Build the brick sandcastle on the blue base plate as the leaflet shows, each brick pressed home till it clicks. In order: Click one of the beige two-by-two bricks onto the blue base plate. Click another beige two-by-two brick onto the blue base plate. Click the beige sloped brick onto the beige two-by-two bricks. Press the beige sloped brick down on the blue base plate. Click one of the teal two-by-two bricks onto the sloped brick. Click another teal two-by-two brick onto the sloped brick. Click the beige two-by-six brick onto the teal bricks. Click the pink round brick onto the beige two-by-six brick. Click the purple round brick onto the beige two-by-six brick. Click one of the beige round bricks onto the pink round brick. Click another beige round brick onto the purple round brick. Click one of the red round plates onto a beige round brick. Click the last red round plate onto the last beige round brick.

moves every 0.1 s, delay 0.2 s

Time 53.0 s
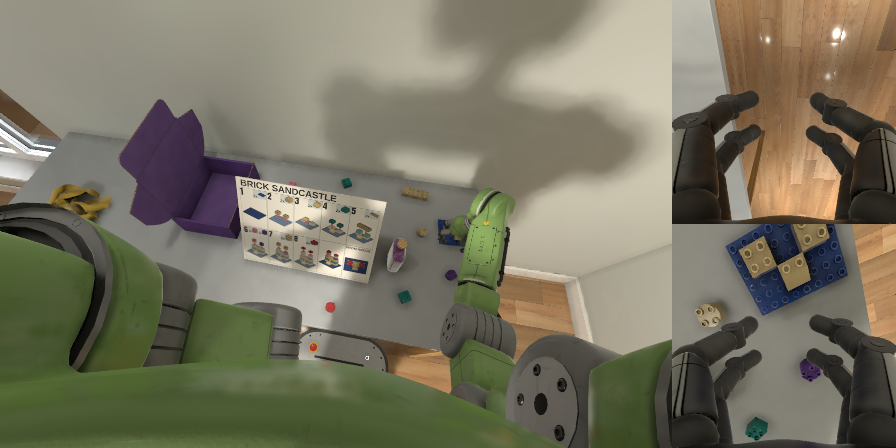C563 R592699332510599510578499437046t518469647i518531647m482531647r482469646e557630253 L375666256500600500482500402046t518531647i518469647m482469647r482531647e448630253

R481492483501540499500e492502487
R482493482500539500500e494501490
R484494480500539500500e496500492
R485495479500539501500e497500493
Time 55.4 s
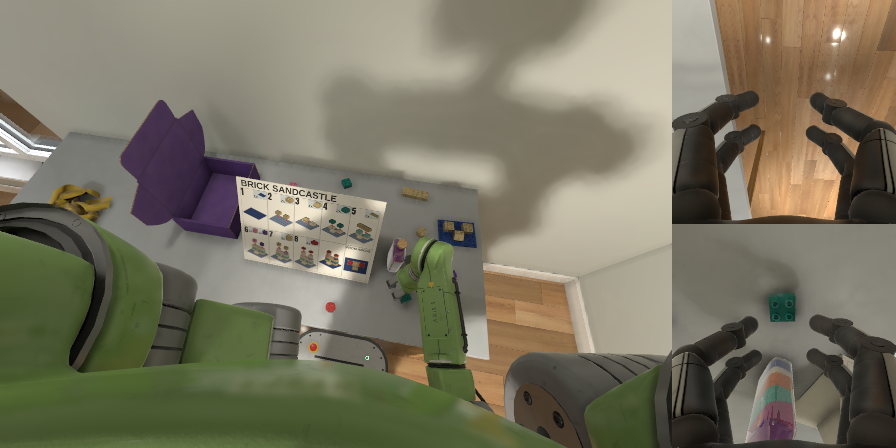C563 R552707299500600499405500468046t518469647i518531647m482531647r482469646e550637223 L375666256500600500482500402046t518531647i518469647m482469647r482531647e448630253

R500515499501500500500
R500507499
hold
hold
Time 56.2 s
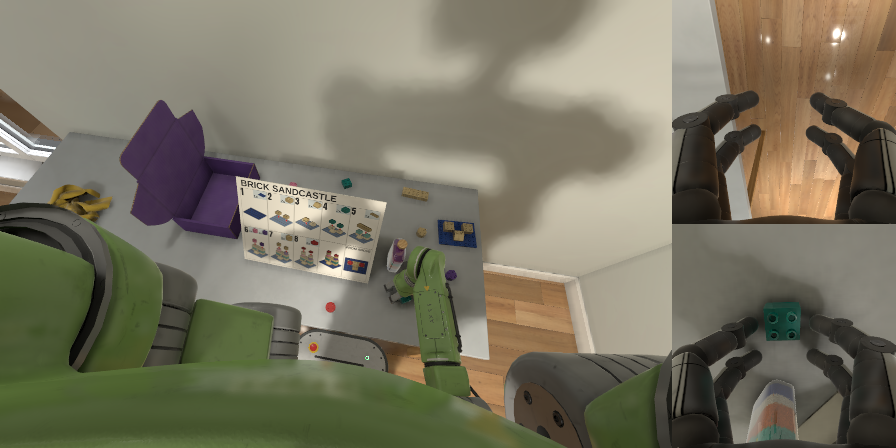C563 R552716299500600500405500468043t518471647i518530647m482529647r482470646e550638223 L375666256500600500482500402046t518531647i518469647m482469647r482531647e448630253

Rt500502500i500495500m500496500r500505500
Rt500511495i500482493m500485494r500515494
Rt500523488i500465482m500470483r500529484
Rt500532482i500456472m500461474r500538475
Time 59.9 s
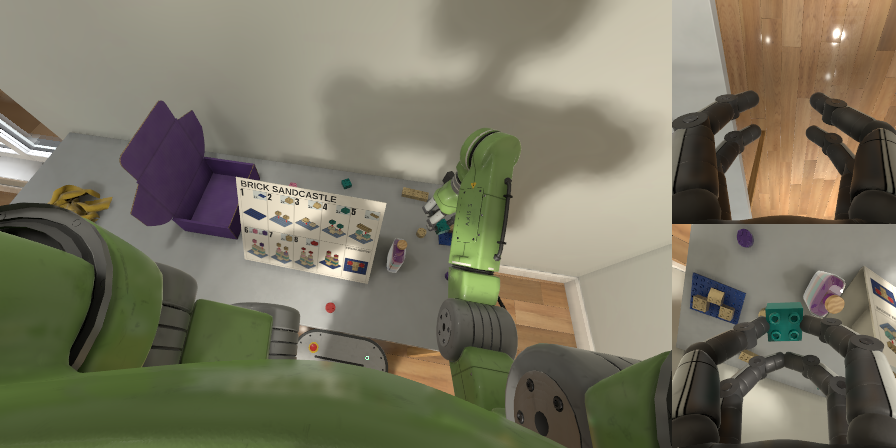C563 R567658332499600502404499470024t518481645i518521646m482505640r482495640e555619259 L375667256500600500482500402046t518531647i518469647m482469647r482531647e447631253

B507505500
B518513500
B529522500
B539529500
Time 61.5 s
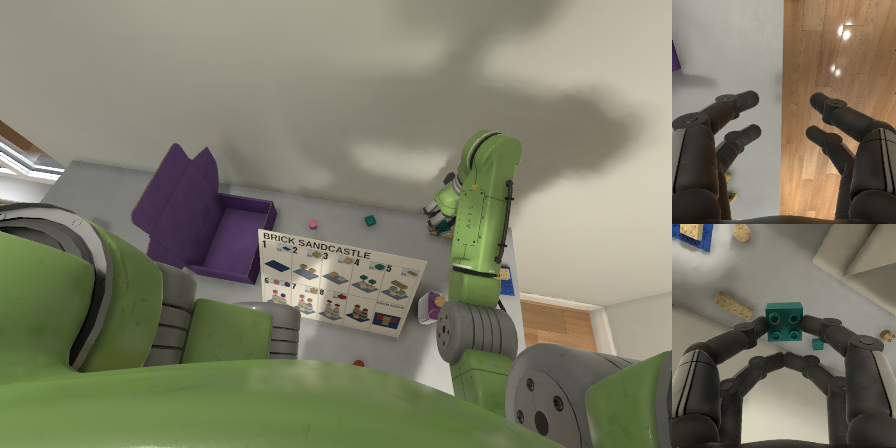C563 R567658332499600502404499470024t518481645i518521646m482505640r482495640e554619259 L375666256500600500482500402046t518531647i518469647m482469647r482531647e447631254

hold
hold
hold
hold
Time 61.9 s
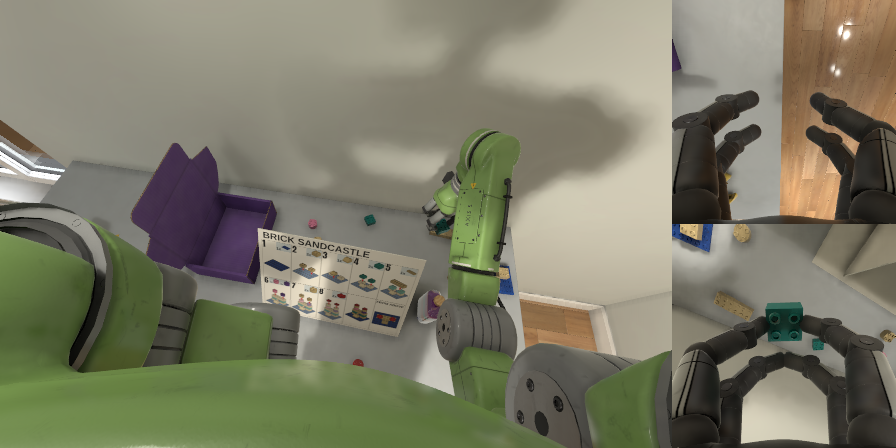C563 R567659331499600502405499470024t518481645i518521646m482505640r482495640e555619258 L375667256500600500482500402046t518531647i518469647m482469647r482531647e448630252

hold
R508506497500501500500
R517513496
R529520494499503500500
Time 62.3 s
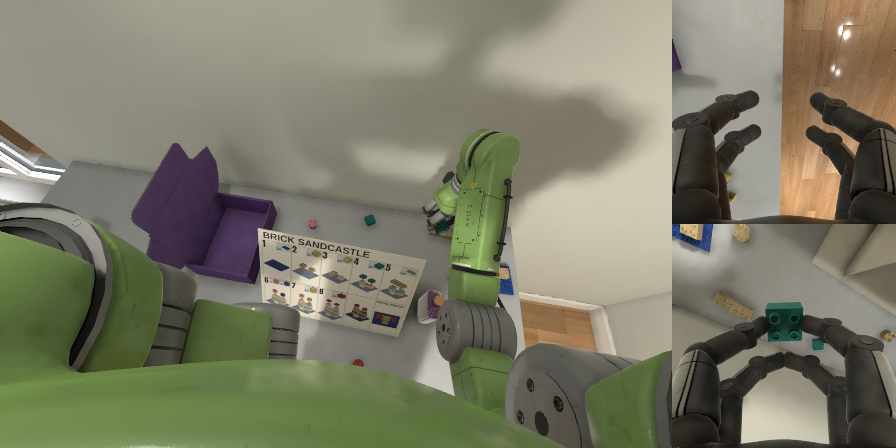C563 R567659332499600502404499470024t518481645i518521646m482505640r482495640e555620259 L375667256500600500482500402046t518531647i518469647m482469647r482531647e447631254

R537525492498505499500
R542528489498508499500
R543529489498510499500
R543529489499512499500
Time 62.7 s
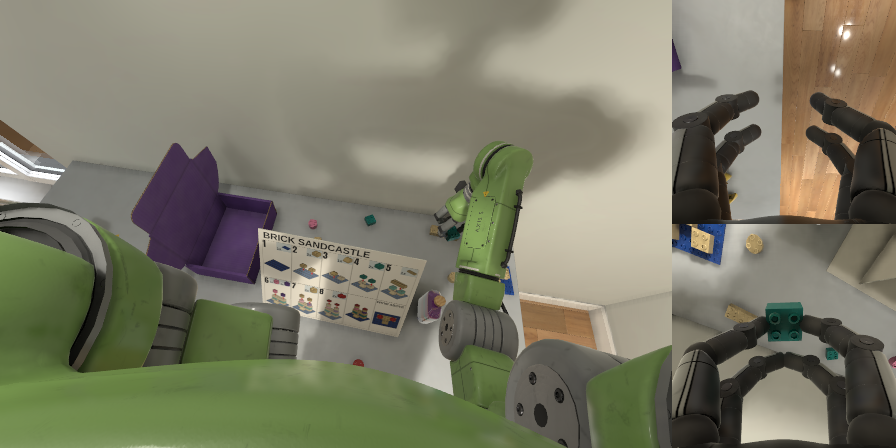C563 R580668329499600500403499476024t518481645i518521646m482505640r482495640e558624258 L375667256500600500482500402046t518531647i518469647m482469647r482531647e448631253

R542529489499513499500
R542530488500514499500
R541531489501513499500
R540533489502511499500
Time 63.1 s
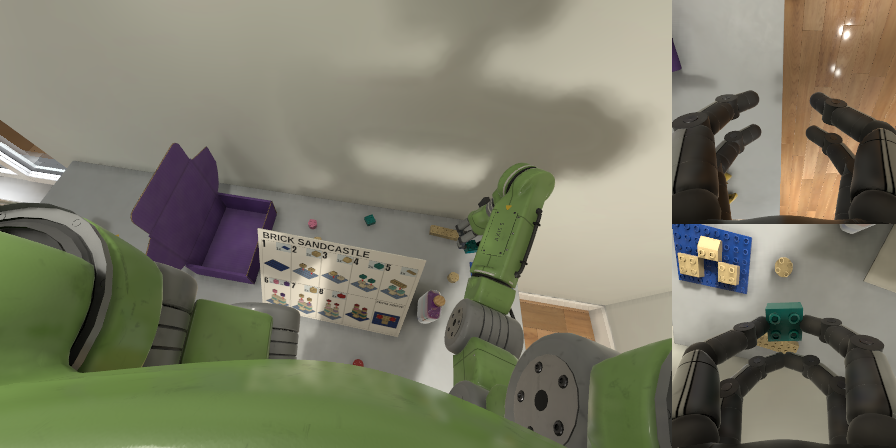C563 R598681324499600497400499493024t518481645i518521646m482505640r482495640e563628259 L375667256500600500482500402046t518531647i518469647m482469647r482531647e447630253

R539534490502509499500
R533533491502507499500
R525531493502505499500
R514525495
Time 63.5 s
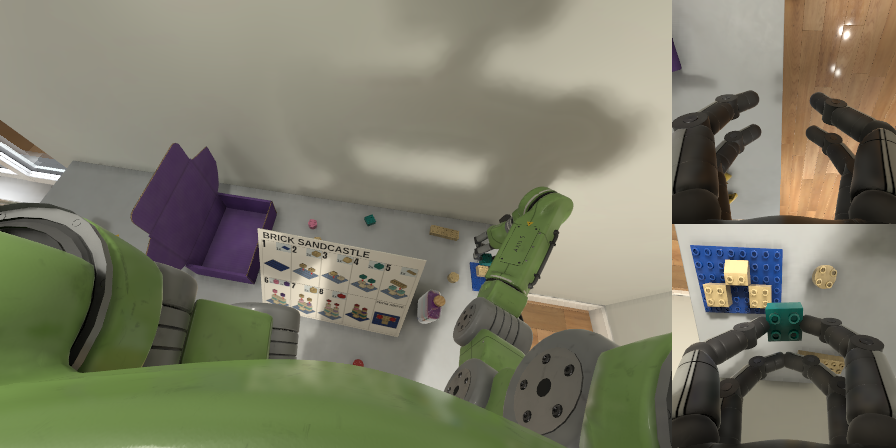C563 R615695320498600499400499509024t518481645i518521646m482505640r482495640e570631260 L375667256500600500482500402046t518531647i518469647m482469647r482531647e447630253

R505517498
R501508499
R500502499
hold
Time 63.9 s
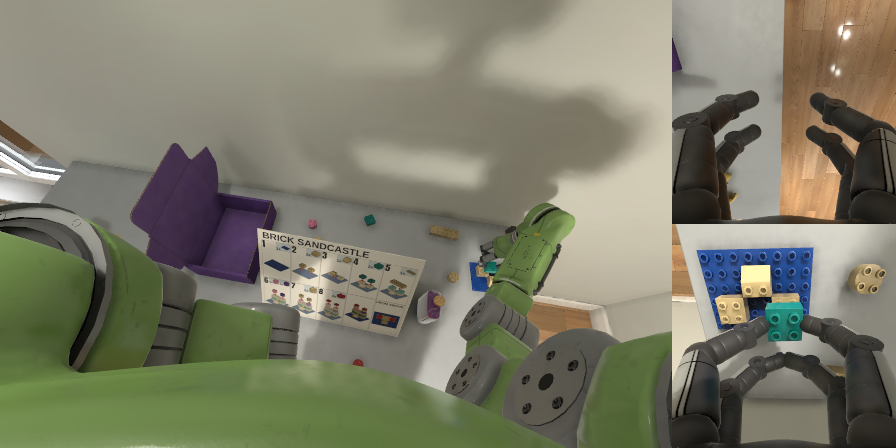C563 R620705319499600500401499512024t518481645i518521646m482505640r482495640e571633260 L375667256500600500482500402046t518531647i518469647m482469647r482531647e447631253

Rt500532484i500454471m500473482r500526483
hold
hold
hold
R499499499
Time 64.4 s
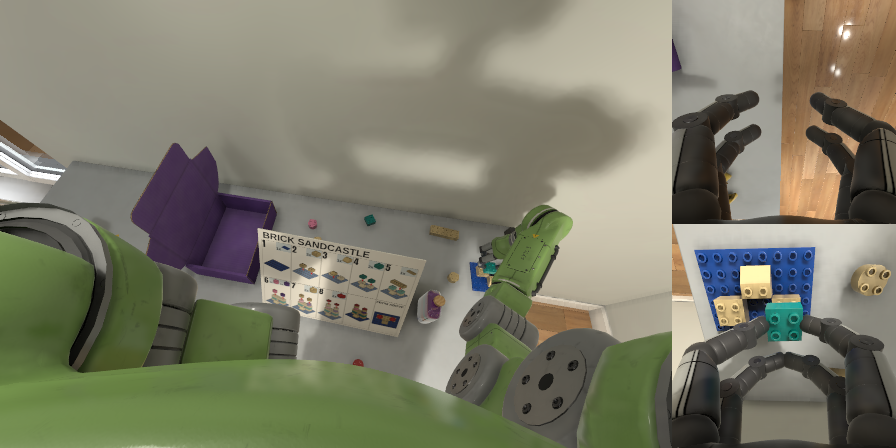C563 R621705319499600500401499512024t518481646i518521646m482505640r482495640e571633260 L375667256500600500482500402046t518531647i518469647m482469647r482531647e447631253

hold
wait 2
R499504499
R498509500500501500500
R498509500
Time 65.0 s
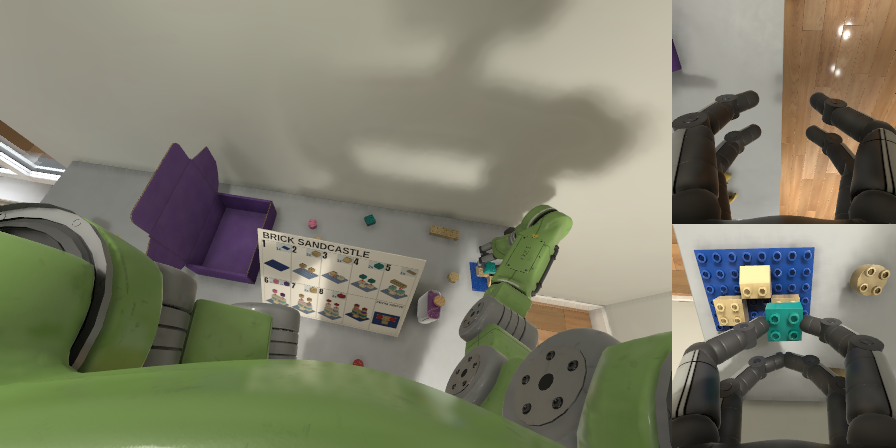C563 R620705319499600500401499512024t518481646i518521646m482505640r482495640e571633260 L375667256500600500482500402046t518531647i518469647m482469647r482531647e447631253

R500506500
R500505499
R500505498
R499507498
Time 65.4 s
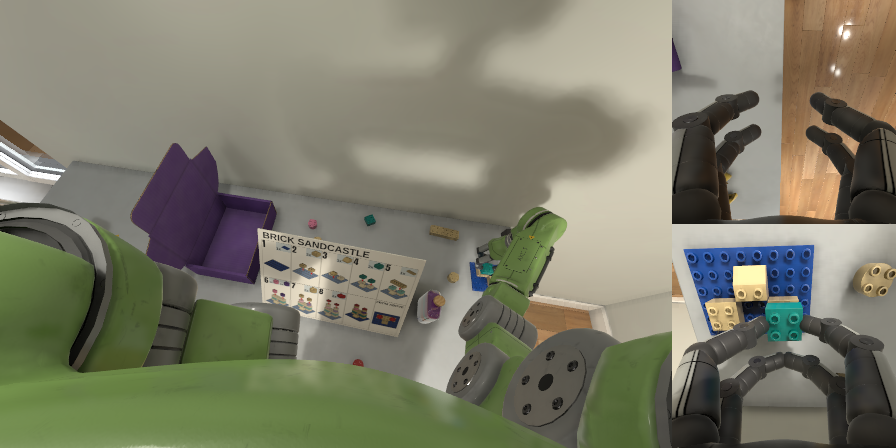C563 R620709319499600500401499513024t518481646i518521646m482505640r482495640e571633261 L375667256500600500482500402046t518531647i518469647m482469647r482531647e447631253

R499510498
R498513497
R498514497
Rt500533483i500455473
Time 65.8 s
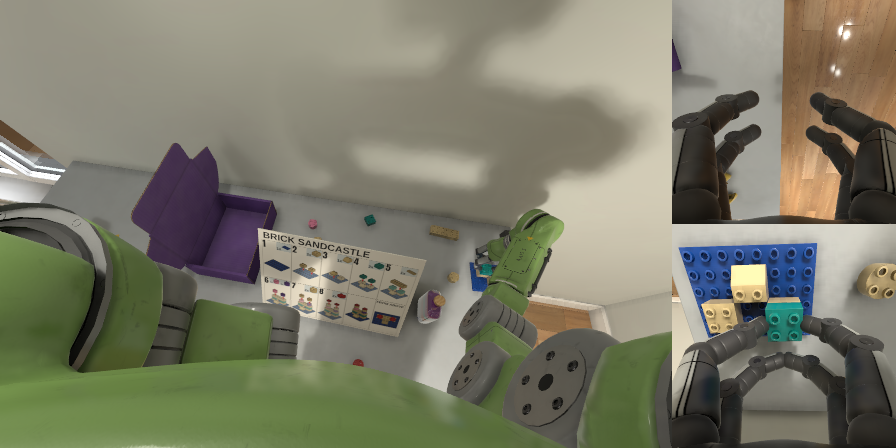C563 R620711319500600500401500513024t518481646i518521646m482505640r482495640e572633261 L375667256500600500482500402046t518531647i518469647m482469647r482531647e448631254

hold
hold
R499506498500500500500t500525489i500464483m500479488r500521488
R499500498t500509497i500486496m500492496r500508496
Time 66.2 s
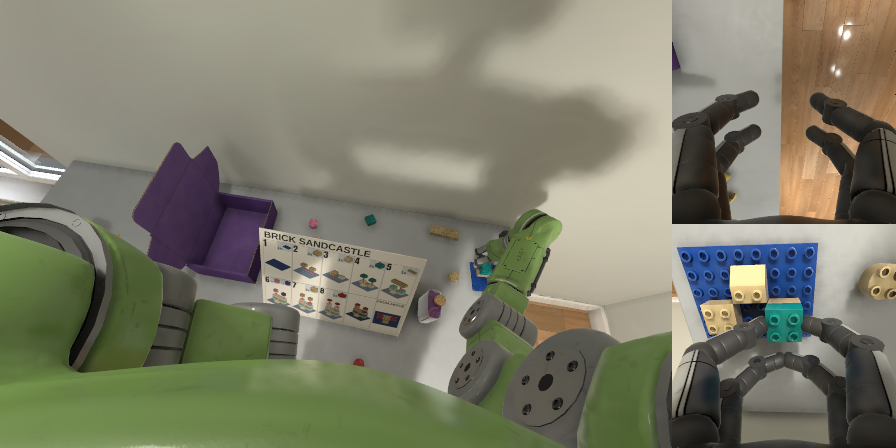C563 R621711320500600500401500513024t518481646i518521645m482505640r482495640e573633262 L376667256500600500482500402046t518531647i518469647m482469647r482531647e448631254

R500500499501500500500t500499500i500500501m500501500r500499500
Rt500499500i500501500
Rt500498500i500501500m500501500r500499500
R499500498t500498500i500501500m500501500r500499500
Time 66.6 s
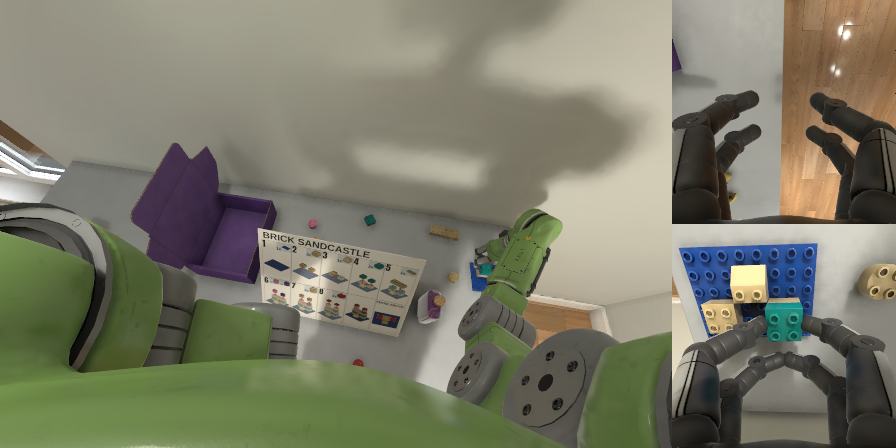C563 R620711319501600500401500513028t518479646i518523646m482506641r482493641e571634260 L375667256500600500482500402046t518531647i518469647m482469647r482531647e447630253

Rt500495499i500504499m500508501r500492501
Rt500489500i500510500m500518504r500482504
Rt500492500i500508500m500520504r500481504
Rt500496501i500504501m500516504r500485504
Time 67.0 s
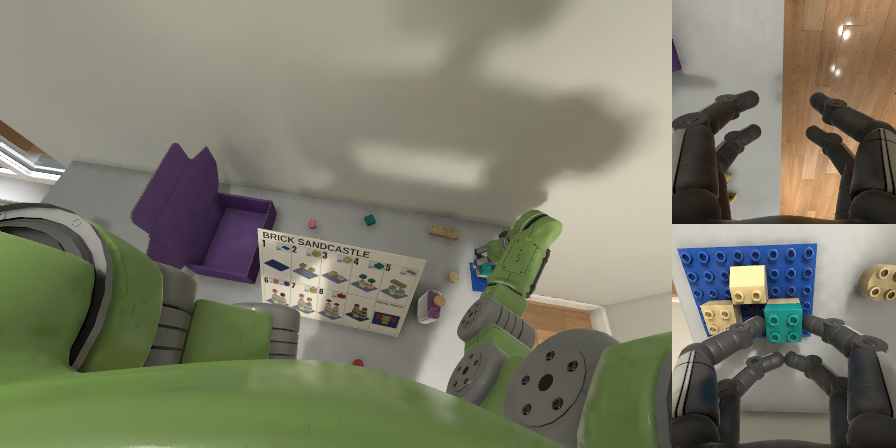C563 R620711319501600501401500513034t518475646i518525646m482510642r482489642e571634260 L375667256500600500482500402046t518531647i518469647m482469647r482531647e447630253

Rm500509502r500491502
Rm500505501
R500498499
R500489499
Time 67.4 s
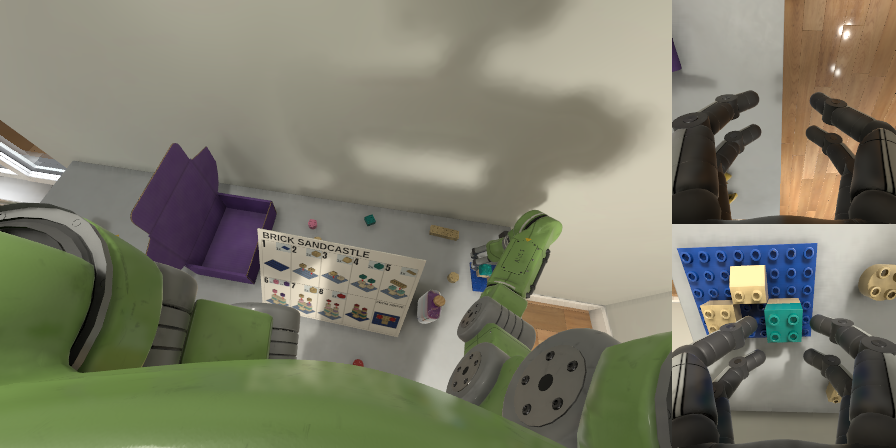C563 R620711319501600501401500513047t518469646i518531647m482529646r482471646e571634260 L375667256500600500482500402046t518531647i518469647m482469647r482531647e447630253

R498479500r500499500
R489472505500496500500
R478471510500492500500
R466474515500487500500
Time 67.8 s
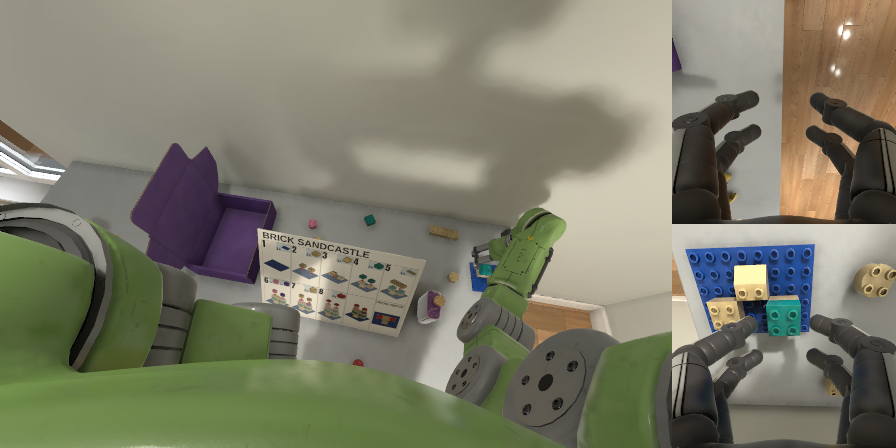C563 R619705319501600501401501512046t518469647i518531647m482530646r482470647e569633259 L375667256500600500482500402046t518531647i518469647m482469647r482531647e447631253

R457479519501483500500
R453483522501479501500
R452486523501474501500
R453488523501469501500
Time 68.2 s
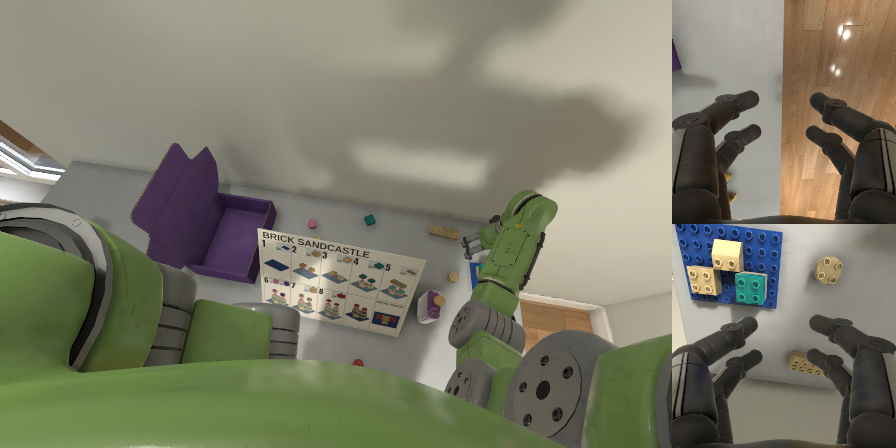C563 R604695326501600502400501491046t518469647i518531647m482530646r482469647e563632259 L375667256500600500482500402046t518531647i518469647m482469647r482531647e447631253

R454490522501465501500
R455492521500462502500
R457494520500462502500
R458494518500462501500e491491512
